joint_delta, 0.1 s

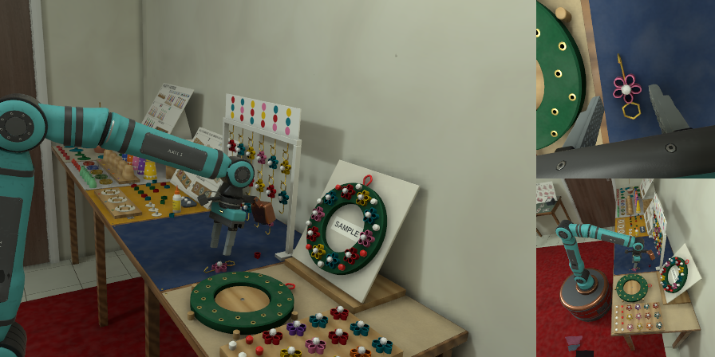R joints 9 5 105 -5 82 -14, 638 -107 68, -22 -6 -97, -12 99 -3, 56. Base. Camera 91 -1139 601, 54 80 -26, 84 -54 6

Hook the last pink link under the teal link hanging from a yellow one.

R501526489499549492500 B500500500
